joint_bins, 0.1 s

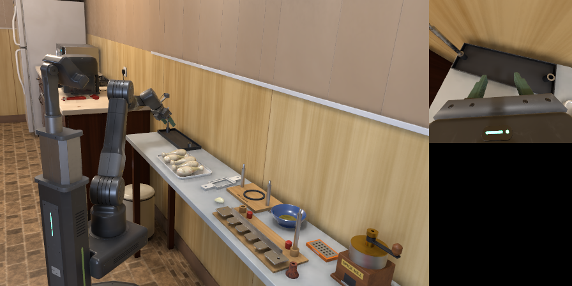R joints -27 38 64 -32 49 54, 739 184 119, 64 -13 -76, -20 -98 0, 60. Torso joints 287. Base. Camera -955 -1029 691, 84 45 -31, 49 -87 6

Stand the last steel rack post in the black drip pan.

132 119 143 125 123 132 138 128 128 128 128
